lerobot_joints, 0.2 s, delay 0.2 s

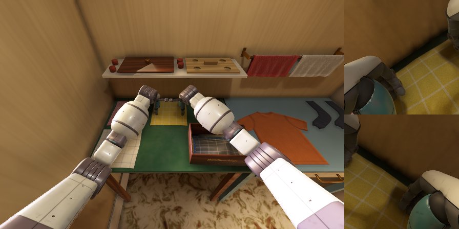R joints 66 20 -49 78 20 -69 41, 874 -75 28, 1 0 -100, 100 0 1, 51, tips 21 23 154, 30 93 155, 6 94 155. L joints 58 13 -30 78 12 -71 26, 878 108 29, 1 1 -100, -100 0 -1, 51, tips 21 -22 153, 30 -93 154, 6 -94 155. Torso joints 495. Base. Head 0 46. Camera 187 0 683, 70 0 -72, 0 -100 0
{"right_j1.pos": 66.1, "right_j2.pos": 20.0, "right_j3.pos": -48.8, "right_j4.pos": 77.6, "right_j5.pos": 20.0, "right_j6.pos": -68.7, "right_j7.pos": 41.5, "right_grip.pos": 42, "right_thumb_x.pos": 21.3, "right_thumb_y.pos": 22.7, "right_thumb_z.pos": 153.5, "right_index_x.pos": 29.8, "right_index_y.pos": 93.5, "right_index_z.pos": 154.7, "right_middle_x.pos": 5.9, "right_middle_y.pos": 93.7, "right_middle_z.pos": 154.7, "left_j1.pos": 58.1, "left_j2.pos": 13.3, "left_j3.pos": -30.0, "left_j4.pos": 77.9, "left_j5.pos": 11.6, "left_j6.pos": -71.1, "left_j7.pos": 26.4, "left_grip.pos": 43, "left_thumb_x.pos": 21.0, "left_thumb_y.pos": -22.2, "left_thumb_z.pos": 153.3, "left_index_x.pos": 29.8, "left_index_y.pos": -93.2, "left_index_z.pos": 154.4, "left_middle_x.pos": 5.7, "left_middle_y.pos": -93.8, "left_middle_z.pos": 154.6, "t1.pos": 494.7, "forward.pos": 0.0, "left.pos": 0.0, "turn_left.pos": 0.0, "pan.pos": -0.1, "tilt.pos": 45.7}

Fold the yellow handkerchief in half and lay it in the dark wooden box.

{"right_j1.pos": 65.6, "right_j2.pos": 19.8, "right_j3.pos": -48.9, "right_j4.pos": 76.9, "right_j5.pos": 19.6, "right_j6.pos": -67.7, "right_j7.pos": 41.5, "right_grip.pos": 43, "right_thumb_x.pos": 21.5, "right_thumb_y.pos": 22.4, "right_thumb_z.pos": 153.5, "right_index_x.pos": 29.8, "right_index_y.pos": 93.7, "right_index_z.pos": 154.7, "right_middle_x.pos": 5.9, "right_middle_y.pos": 93.9, "right_middle_z.pos": 154.6, "left_j1.pos": 57.9, "left_j2.pos": 13.0, "left_j3.pos": -30.1, "left_j4.pos": 76.9, "left_j5.pos": 11.2, "left_j6.pos": -69.9, "left_j7.pos": 26.5, "left_grip.pos": 43, "left_thumb_x.pos": 21.1, "left_thumb_y.pos": -21.9, "left_thumb_z.pos": 153.3, "left_index_x.pos": 29.7, "left_index_y.pos": -93.3, "left_index_z.pos": 154.4, "left_middle_x.pos": 5.8, "left_middle_y.pos": -93.6, "left_middle_z.pos": 154.5, "t1.pos": 494.7, "forward.pos": 0.1, "left.pos": 0.0, "turn_left.pos": 0.0, "pan.pos": -0.1, "tilt.pos": 45.7}
